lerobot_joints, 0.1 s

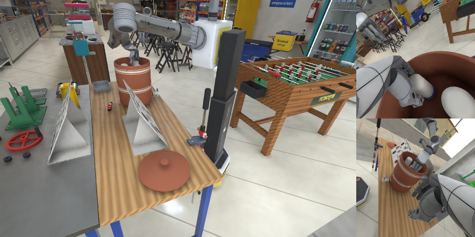R joints 81 32 -55 61 -69 84 119, 645 18 1189, 0 0 -100, -27 96 0, 36, tips 14 25 134, 25 77 136, 6 77 136, -11 43 71. L joints 87 90 -106 110 -45 40 115, 505 287 1088, -1 2 -100, -27 96 2, 38, tips 13 -14 134, 16 -88 135, 7 -47 80, -11 -44 71. Torso joints 812. Base. Camera -479 1245 1481, 44 -71 -54, -84 -54 4
{"right_j1.pos": 80.8, "right_j2.pos": 32.1, "right_j3.pos": -54.9, "right_j4.pos": 61.5, "right_j5.pos": -69.0, "right_j6.pos": 83.8, "right_j7.pos": 118.9, "right_grip.pos": 34, "right_thumb_x.pos": 14.3, "right_thumb_y.pos": 24.8, "right_thumb_z.pos": 134.2, "right_index_x.pos": 25.3, "right_index_y.pos": 76.9, "right_index_z.pos": 135.5, "right_middle_x.pos": 6.4, "right_middle_y.pos": 76.6, "right_middle_z.pos": 135.5, "right_ring_x.pos": -10.7, "right_ring_y.pos": 43.5, "right_ring_z.pos": 71.3, "left_j1.pos": 87.5, "left_j2.pos": 89.7, "left_j3.pos": -106.4, "left_j4.pos": 110.0, "left_j5.pos": -45.4, "left_j6.pos": 39.9, "left_j7.pos": 114.7, "left_grip.pos": 37, "left_thumb_x.pos": 12.5, "left_thumb_y.pos": -13.5, "left_thumb_z.pos": 133.7, "left_index_x.pos": 16.5, "left_index_y.pos": -87.9, "left_index_z.pos": 135.4, "left_middle_x.pos": 7.1, "left_middle_y.pos": -47.5, "left_middle_z.pos": 80.0, "left_ring_x.pos": -10.6, "left_ring_y.pos": -43.7, "left_ring_z.pos": 71.4, "t1.pos": 811.8, "forward.pos": 0.0, "left.pos": 0.0, "turn_left.pos": 0.0}

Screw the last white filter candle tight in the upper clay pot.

{"right_j1.pos": 80.9, "right_j2.pos": 32.1, "right_j3.pos": -55.0, "right_j4.pos": 61.3, "right_j5.pos": -69.0, "right_j6.pos": 83.8, "right_j7.pos": 118.7, "right_grip.pos": 35, "right_thumb_x.pos": 14.6, "right_thumb_y.pos": 24.9, "right_thumb_z.pos": 134.3, "right_index_x.pos": 25.1, "right_index_y.pos": 77.3, "right_index_z.pos": 135.0, "right_middle_x.pos": 6.5, "right_middle_y.pos": 76.5, "right_middle_z.pos": 135.6, "right_ring_x.pos": -10.6, "right_ring_y.pos": 43.5, "right_ring_z.pos": 71.4, "left_j1.pos": 93.4, "left_j2.pos": 92.4, "left_j3.pos": -112.3, "left_j4.pos": 115.1, "left_j5.pos": -58.1, "left_j6.pos": 29.0, "left_j7.pos": 141.2, "left_grip.pos": 37, "left_thumb_x.pos": 12.2, "left_thumb_y.pos": -13.7, "left_thumb_z.pos": 133.7, "left_index_x.pos": 16.7, "left_index_y.pos": -88.2, "left_index_z.pos": 135.6, "left_middle_x.pos": 7.1, "left_middle_y.pos": -47.5, "left_middle_z.pos": 80.1, "left_ring_x.pos": -10.7, "left_ring_y.pos": -43.7, "left_ring_z.pos": 71.5, "t1.pos": 811.8, "forward.pos": 0.1, "left.pos": 0.0, "turn_left.pos": 0.0}
